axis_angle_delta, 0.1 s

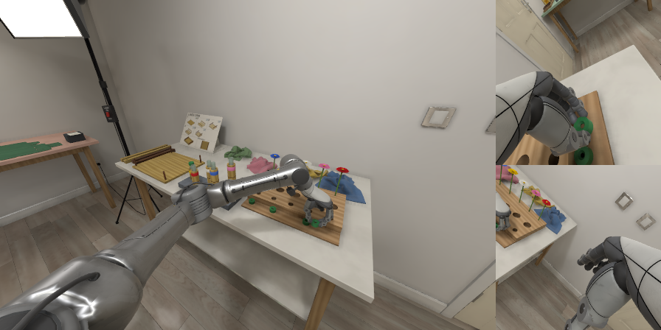R 413 -383 371, 0 0 -100, 100 0 0, 104, tips 9 -10 133, 25 112 135, 7 113 135, -11 113 131. L 655 -41 56, 0 0 -100, -8 100 0, 19, tips 16 -34 134, 26 -69 135, 7 -69 136, -11 -46 60. Base. Head 21 27. Camera 141 30 521, 83 32 -45, 36 -93 0

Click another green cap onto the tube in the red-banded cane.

right position: 0.0 0.0 0.0; rotation: -0.81 -0.58 0.04 0.1
left position: 0.5 3.5 4.0; rotation: 0.10 0.11 0.99 0.5; gripper: 0.4; thumb: 0.1 -2.1 -0.7; index: -0.2 1.0 -0.3; middle: -0.1 1.1 -0.4; ring: -0.1 -0.1 0.0
base: 0.0 0.0 0.0
